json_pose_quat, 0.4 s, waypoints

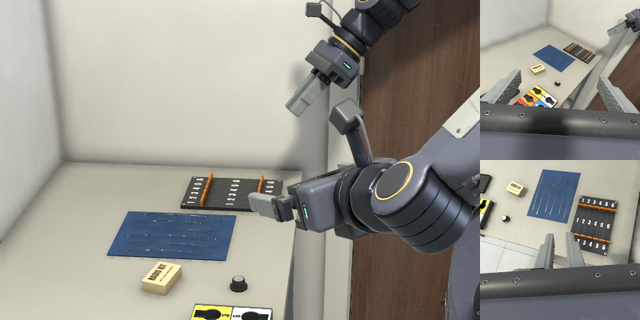R 473 -219 201, 55 42 -73, 52 -85 -10, 16. L 341 230 286, 66 -67 -34, -69 -72 8, 110. Camera 135 1026 707, 30 -85 -43, -95 -33 -2
{"right": {"position": [0.473, -0.219, 0.201], "rotation": [0.144, -0.899, -0.235, -0.341], "gripper": 0.016}, "left": {"position": [0.341, 0.230, 0.286], "rotation": [0.244, 0.769, -0.283, 0.519], "gripper": 0.110}}

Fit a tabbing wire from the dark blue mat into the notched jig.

{"right": {"position": [0.575, -0.141, 0.101], "rotation": [0.040, -0.911, -0.084, -0.403]}, "left": {"position": [0.341, 0.231, 0.286]}}
